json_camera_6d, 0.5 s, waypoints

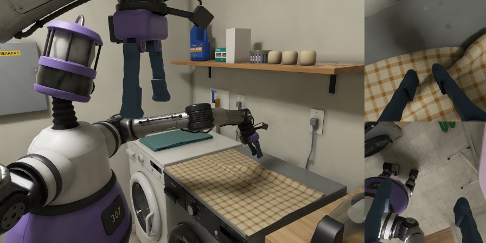R -51 -31 398, 4 96 26, -26 26 -93, 100. L 357 152 1273, 43 83 37, 35 22 -91, 24. Camera 582, -3 -96 -26
{"right": {"position": [-0.051, -0.031, 0.398], "rotation": [0.965, 0.036, -0.259, -0.260, 0.264, -0.929], "gripper": 0.100}, "left": {"position": [0.357, 0.152, 1.273], "rotation": [0.831, -0.520, 0.197, 0.352, 0.219, -0.910], "gripper": 0.024}}

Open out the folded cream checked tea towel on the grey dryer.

{"right": {"position": [-0.051, -0.031, 0.398], "rotation": [0.965, 0.036, -0.260, -0.260, 0.263, -0.929], "gripper": 0.100}, "left": {"position": [0.397, 0.220, 1.265], "rotation": [0.855, -0.515, 0.065, 0.221, 0.249, -0.943], "gripper": 0.021}}
